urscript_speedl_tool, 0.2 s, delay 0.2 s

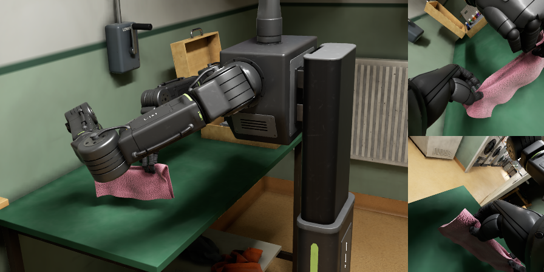R -171 577 1372, 1 100 1, -29 1 -96, 2, tips 13 35 102, 20 51 104, 5 49 105, -9 36 47, -18 35 42. L -303 576 1411, 1 100 0, -29 1 -96, 4, tips 13 -33 104, 20 -49 105, 6 -50 105, -8 -36 47, -18 -35 43. Base. Camera 1532, -1 33 94, 100 4 0

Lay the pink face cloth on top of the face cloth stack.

speedl(in_tool([0.006, -0.006, -0.001, -0.02, 0.01, 0.00]), a=5) # right
rq_move(255) # right
set_thumb([0.000, 0.000, 0.000]) # right
set_index([0.000, 0.000, 0.000]) # right
set_middle([0.000, 0.000, 0.000]) # right
set_ring([0.000, 0.000, 0.000]) # right
set_little([0.000, 0.000, 0.000]) # right
speedl(in_tool([0.002, -0.009, -0.002, 0.00, 0.00, 0.00]), a=5) # left
rq_move(255) # left
set_thumb([0.000, 0.000, 0.000]) # left
set_index([0.000, 0.000, 0.000]) # left
set_middle([0.000, 0.000, 0.000]) # left
set_ring([0.000, 0.000, 0.000]) # left
set_little([0.000, 0.000, 0.000]) # left
set_base([-0.008, -0.165, -0.08])
